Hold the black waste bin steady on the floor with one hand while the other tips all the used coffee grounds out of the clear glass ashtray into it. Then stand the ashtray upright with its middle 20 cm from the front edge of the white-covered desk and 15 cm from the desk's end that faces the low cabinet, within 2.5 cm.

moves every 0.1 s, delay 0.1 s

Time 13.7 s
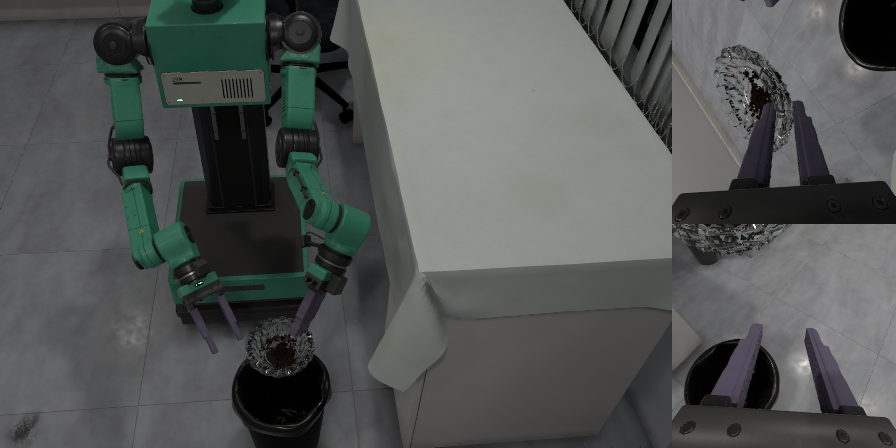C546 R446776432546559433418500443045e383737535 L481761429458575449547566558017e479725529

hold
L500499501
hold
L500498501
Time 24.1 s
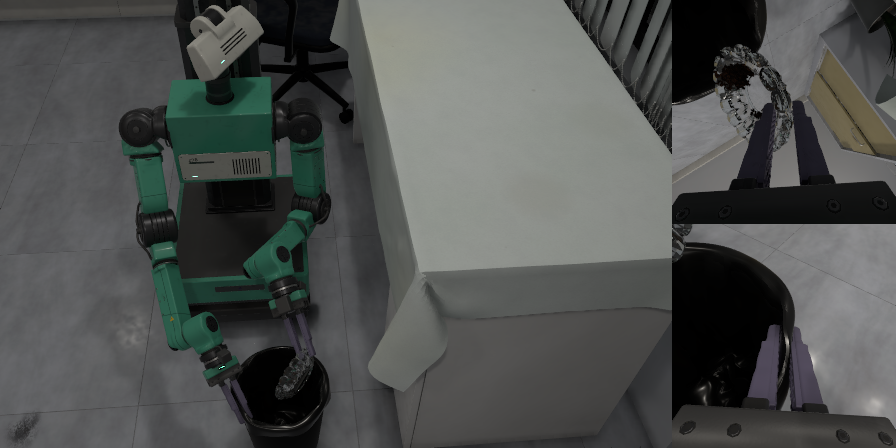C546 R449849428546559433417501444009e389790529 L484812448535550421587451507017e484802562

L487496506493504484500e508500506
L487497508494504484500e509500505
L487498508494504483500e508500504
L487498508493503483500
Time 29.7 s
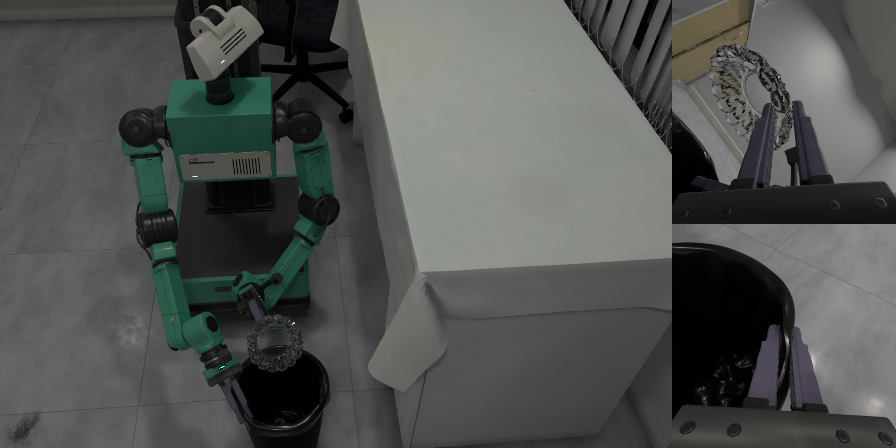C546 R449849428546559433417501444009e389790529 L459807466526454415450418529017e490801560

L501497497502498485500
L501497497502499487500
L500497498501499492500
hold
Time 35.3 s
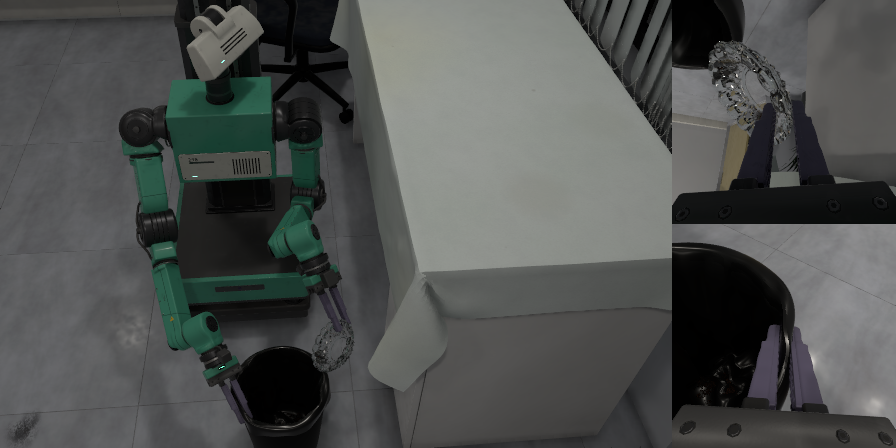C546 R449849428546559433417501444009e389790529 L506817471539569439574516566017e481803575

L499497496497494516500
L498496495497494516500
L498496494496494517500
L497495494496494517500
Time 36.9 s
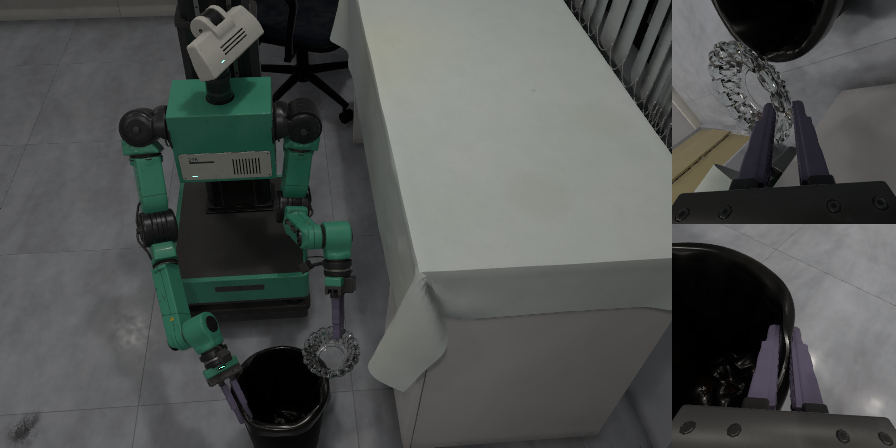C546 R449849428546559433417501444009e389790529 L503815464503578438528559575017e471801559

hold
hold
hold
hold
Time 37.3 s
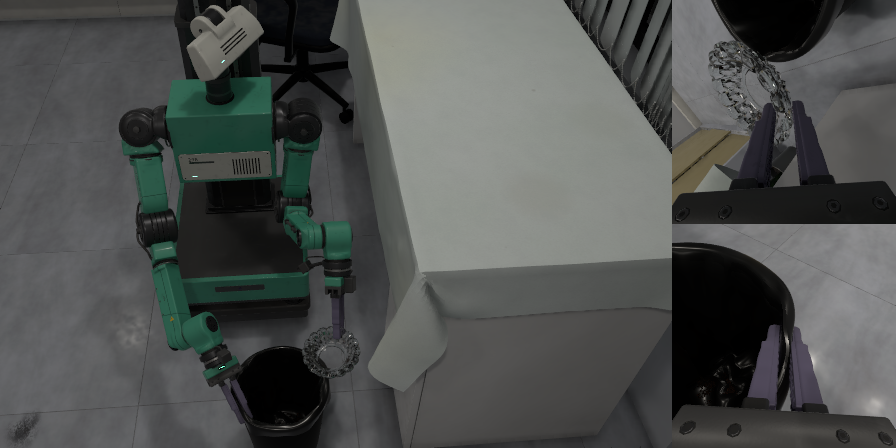C546 R449849428546559433417501444009e389790529 L503815464503578438529559575017e471801559

R500498500499500501531
hold
hold
R500499501
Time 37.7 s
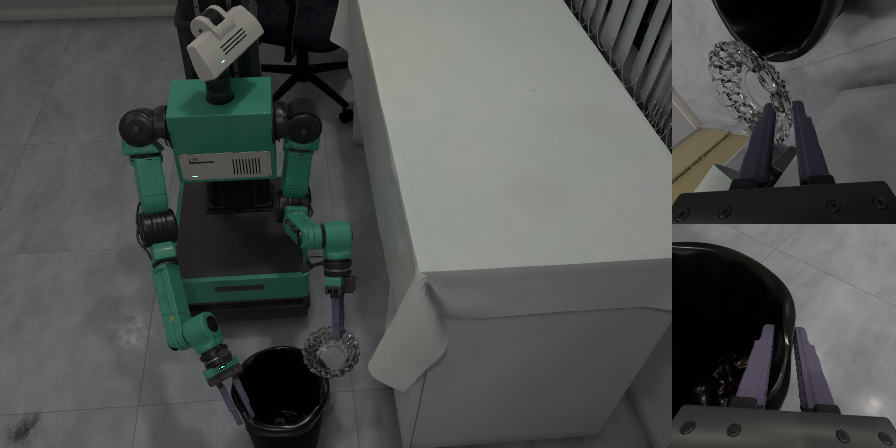C546 R449849428545559433417500444036e389790528 L503815464503578438529559575017e471801559

R500499501500500500500
hold
hold
hold
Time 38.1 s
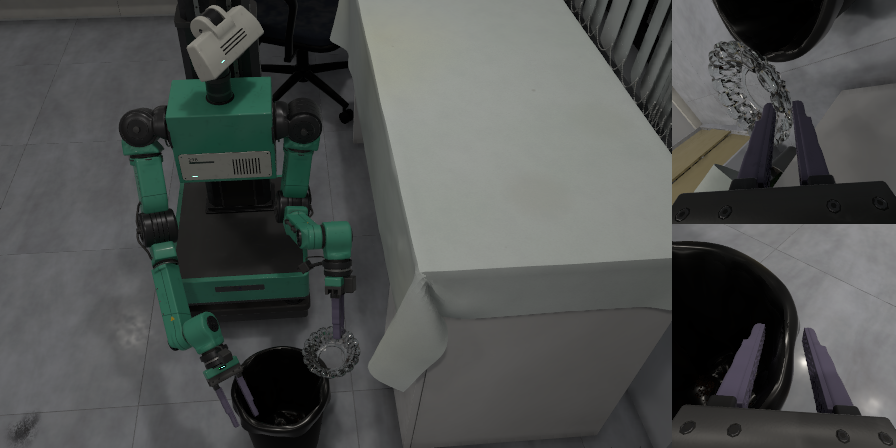C546 R449849428545559433417500444040e389790528 L503815464503578438529559575017e471801559

R500497501 L499497501
R500495501 L499494501
R499493500e500493499 L500491500e503494500
R500489500e501487498 L500488500e504489501
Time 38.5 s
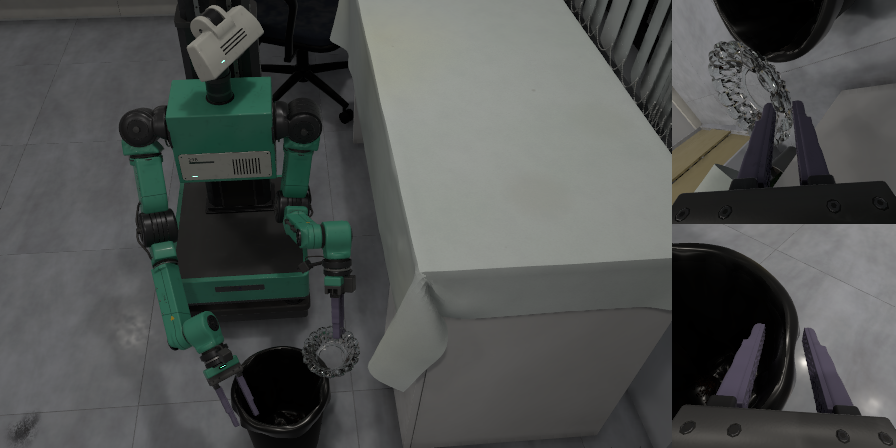C546 R449848428545559433417500444040e389790529 L503814464503578438529559575017e471801559

R500485501e501485499 L500485501e501486501
R500483501e501483500 L499483501e500484500
R500480501e501481500 L499479500e500481500
R500477501e500480500 L500477501e500480499
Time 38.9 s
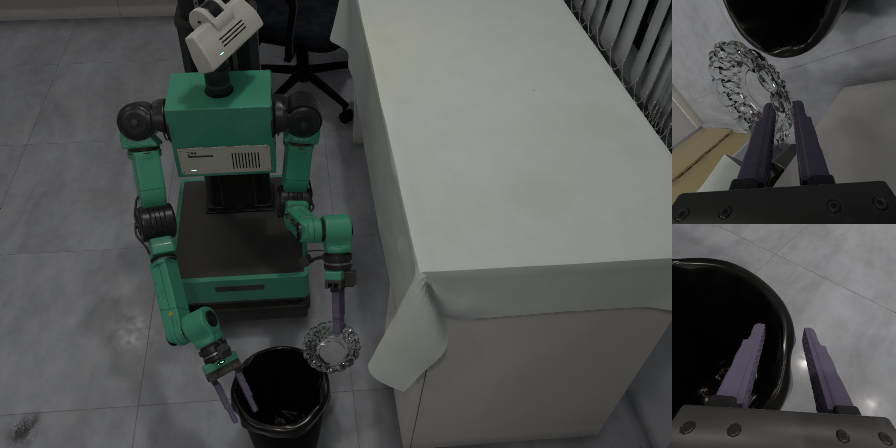C546 R449843428545559433417500444040e389784528 L503808464503578438529559575017e472795560

R499475501e498481501 L500474501e500479497
R499475501e498481501 L499474500e501480497
R500476501e499481500 L499475500e501480498
R500479501e500480500 L500478501e500480499
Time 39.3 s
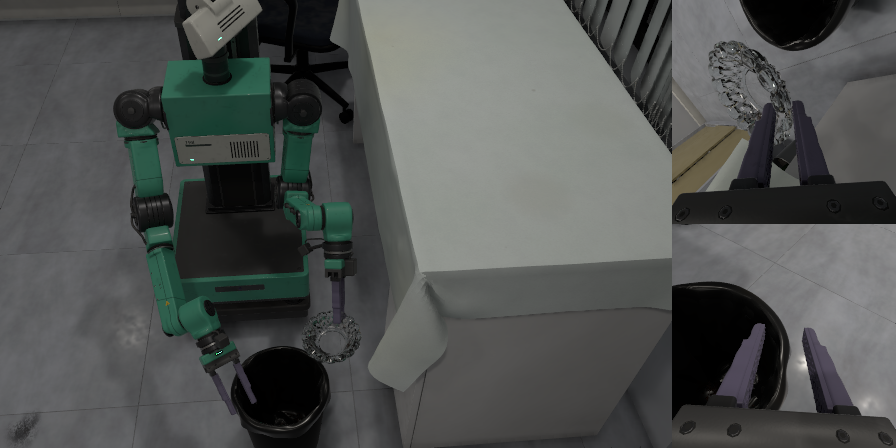C546 R449833428545559433417500444040e388776529 L503798464503578438529559576017e472786559

R500479501e501480499 L500479501e500480500
R500478501e501479499 L500479501e500480500
R500478501e501479499 L499478501e500480500
R500478501e501479499 L499477501e500480499
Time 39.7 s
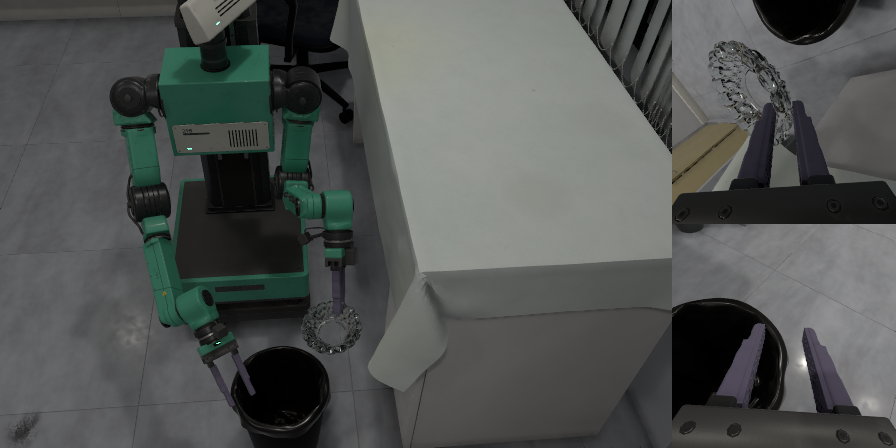C546 R449824428545559433417500444040e388767529 L503789464503578438529559575017e472777559

R500479501e501479499 L500478500e500480499
R500479501e501479499 L500478500e501480499
R500479501e501479499 L499478501e500480500
R499478501e500479500 L499477501e500480499
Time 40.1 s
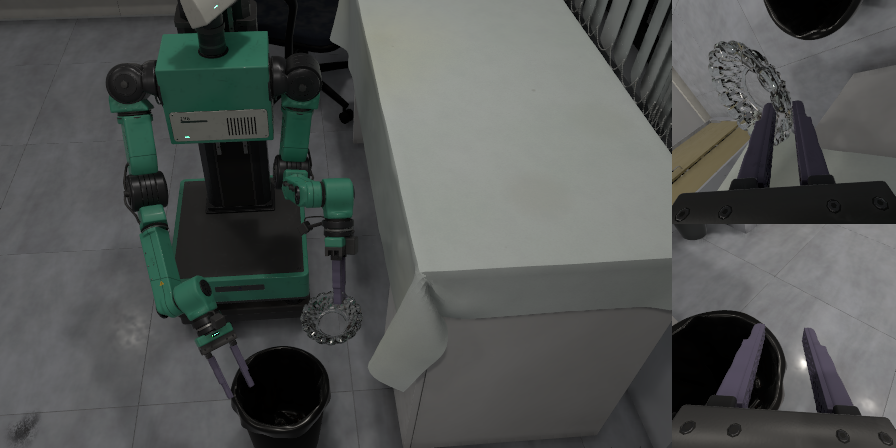C546 R449815428545559433417500444040e388758529 L503780464503578438529559576017e472768559

R499478501e500479500 L500478501e500480499
R499479501e501479499 L500478501e501480500
R500480501e501479499 L499479501e500480500
R500479501e501479499 L499479501e500480500
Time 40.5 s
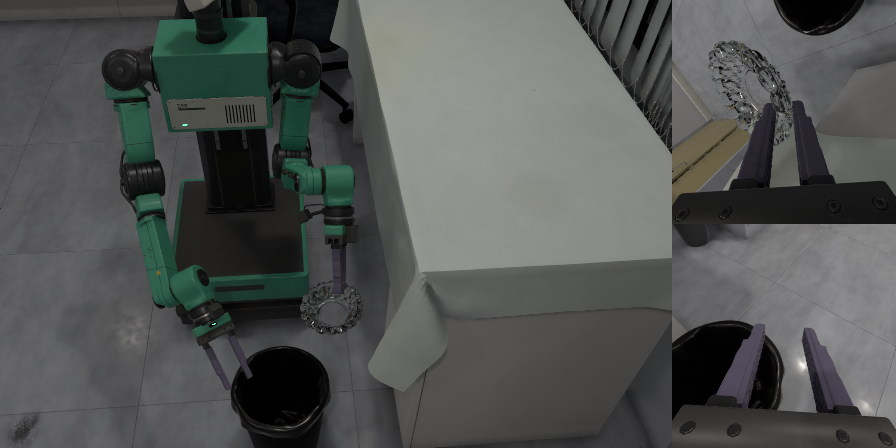C546 R449806428545559433417500444040e388749529 L503771464503578438529559576017e472759559

R500477501e500479499 L500477501e501480499
R500477501e501479499 L500476500e501479498
R499479501e501479499 L499478500e500479499
R499478501e501479499 L499477501e500480499
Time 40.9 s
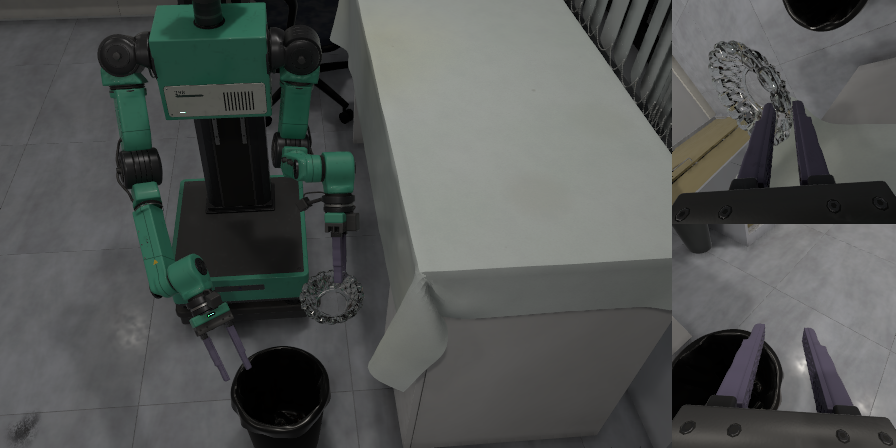C546 R449796428545559433417500444040e388740529 L503762464503578438529559575017e472750559

R500478501e501479499 L499477501e500480499
R500479501e501479499 L500478501e500480500
R500478501e500479499 L500478501e500480499
R500478501e500479499 L499478501e500480499
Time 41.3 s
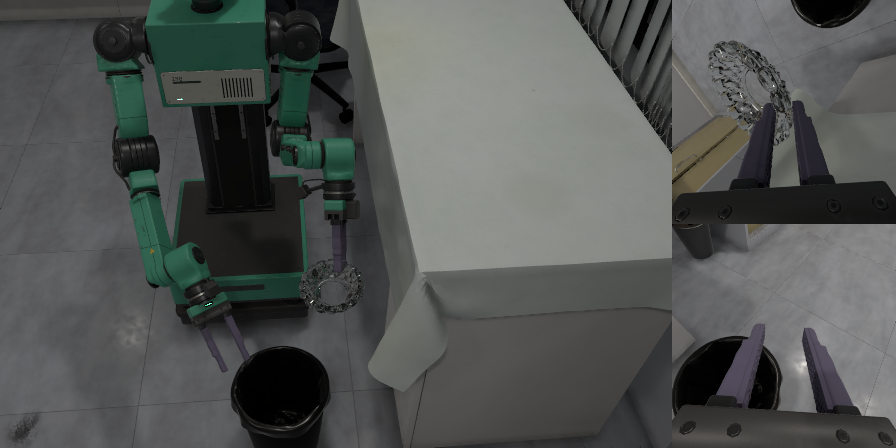C546 R449788428545559433417500444040e388731529 L503753464503578438529559575017e472741559

R499480501e501479499 L499479501e500480500
R499479501e501479499 L499478501e501480500
R500478501e501479499 L500477501e501480499
R500478501e501480500 L500477501e500480499
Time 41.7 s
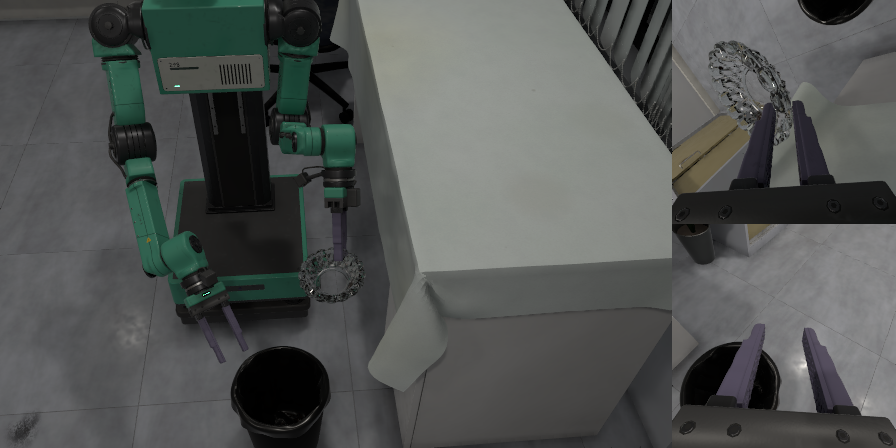C546 R449779428545559433417500444040e388722529 L503745464503578438529559576017e472732559

R500478501e501480500 L499478501e500480499
R499480502e500479499 L499478501e500480499
R499479501e500479499 L499478501e500480499
R499478501e501480499 L500478501e500480499
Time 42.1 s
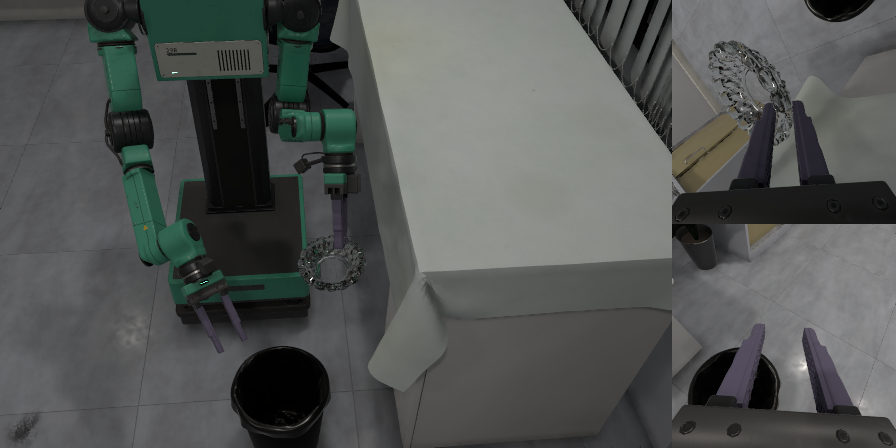C546 R449770428545559433417500444040e388713529 L503735464503578438529559575017e472724559

R500479501e501479499 L500478501e501480499
R500479502e501479499 L499478501e501480500
R500478501e501479499 L499478501e500480500
R499479501e501479499 L499478501e500480499
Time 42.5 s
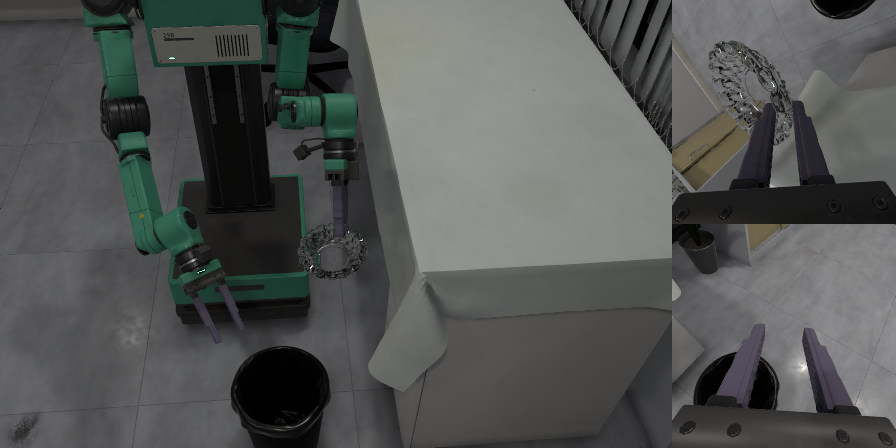C546 R449761428545559433417500444040e388704529 L503727464503578438529559576017e472715559

R499480501e501479499 L499479501e500480500
R500482502e502478498 L500482501e500480501
R500485502e503479497 L500485501e500482502
R499489501e502485498 L499488501e500488501
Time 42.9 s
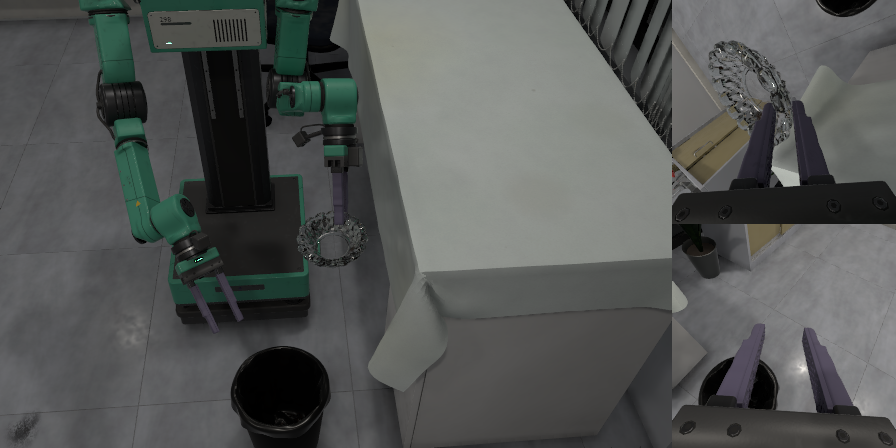C546 R449753428545559433417500444040e389695529 L503719464503578438529559575017e472706559

R499492501e501492499 L499492501e500494500
L499495501
hold
hold
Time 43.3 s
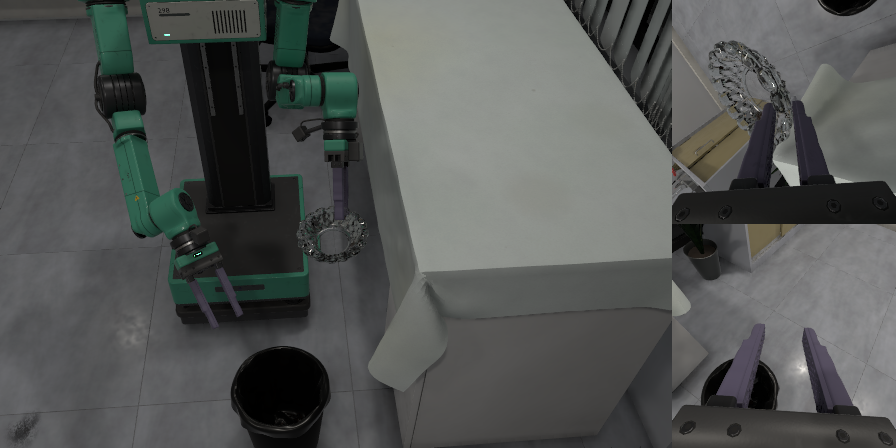C546 R449750428545559433417500444040e389691529 L503716464503578438529559575017e472702560

hold
L510490504497497501500
L522483508496493501500
R500498501 L530481510497490500500
L536480510497488500500
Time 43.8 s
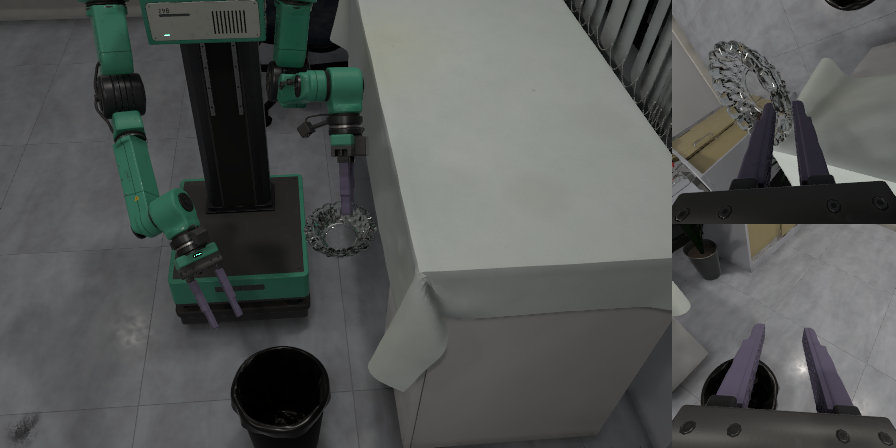C546 R449750428545559433417500444040e389691529 L507713465505577436524561575017e473702560

L542480511496487501500
L546481512496485501500
L549484512496484502500
L550487512497483502500
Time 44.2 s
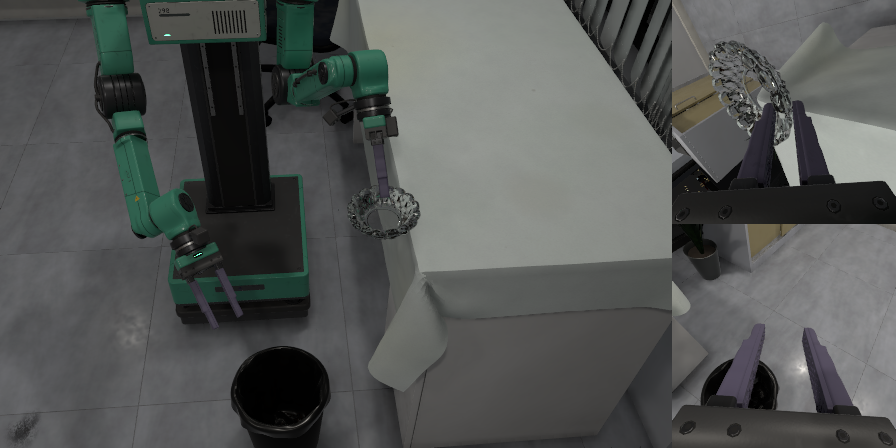C546 R449750428545559433417500444040e389691529 L526705469517574436508564576017e477701555

L550491512498483502500
L550494513498483502500
L550498514499483501500e521495492
L549501516500482500500e520495495
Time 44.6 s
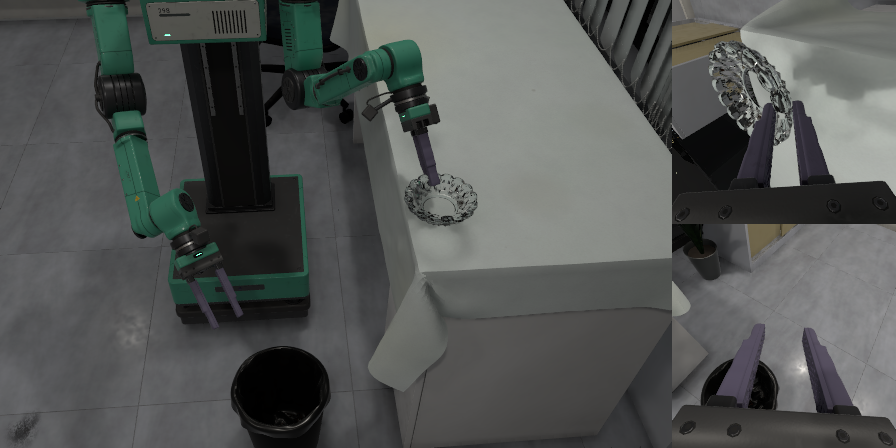C546 R449750428545559433417500444040e389691529 L549702474530574440485566574017e484699549

L547504518499483500500
L544508519499484499500
L538509519499485499500
L530510518499488499500
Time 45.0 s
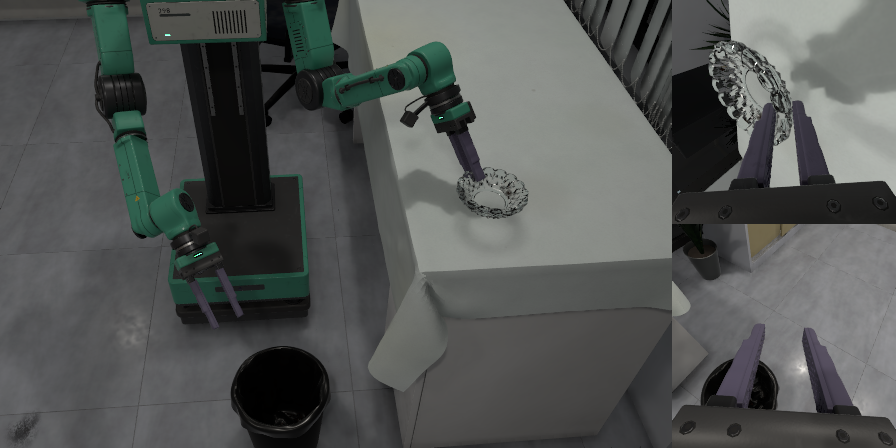C546 R449750428545559433417500444040e389691529 L571706481544575450465565568017e492697547

L517514511499493499500
L505518505
L499516502
L498511501500500499500
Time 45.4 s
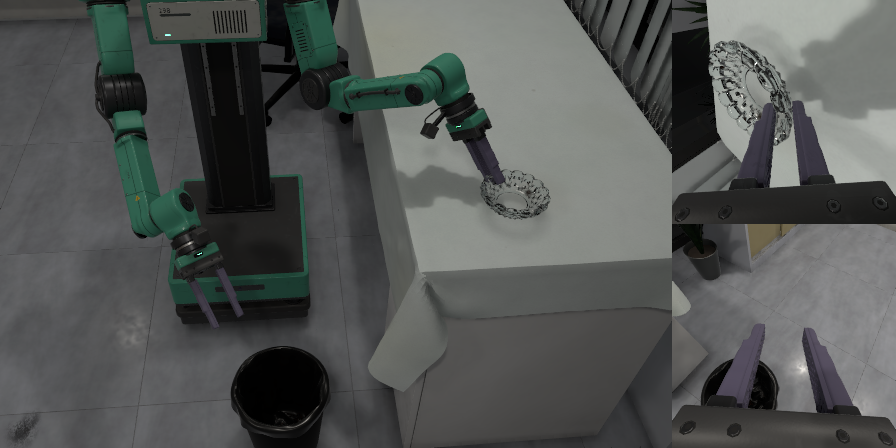C546 R450750428545559433417500444040e389691529 L580713485549575456457565563017e494697548

L498505501
hold
hold
hold
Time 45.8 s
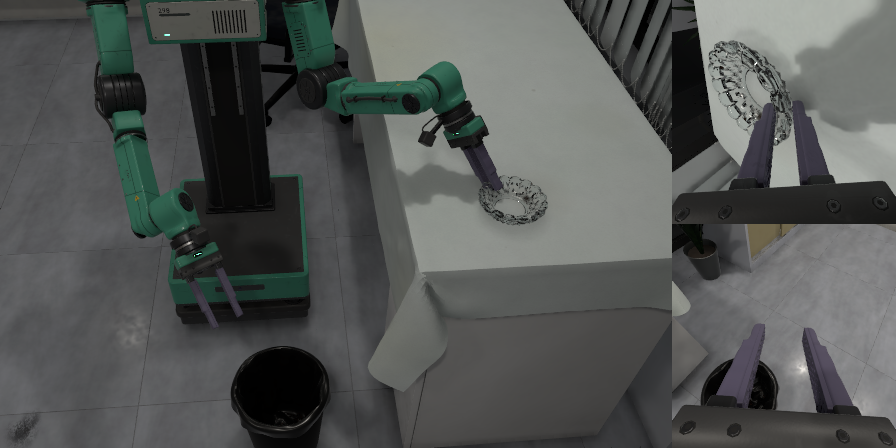C546 R449750428545559433417500444040e389691529 L580716485550574456458566563017e492698549

L499501501501500500510
hold
L499501501500500501500
hold
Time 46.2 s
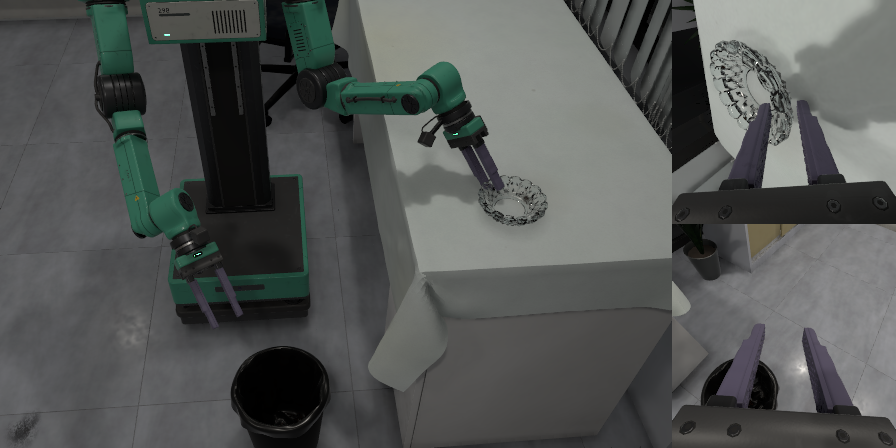C546 R449750428545559433417500444040e389691528 L580716485551574456458566563027e492698549

hold
hold
hold
hold
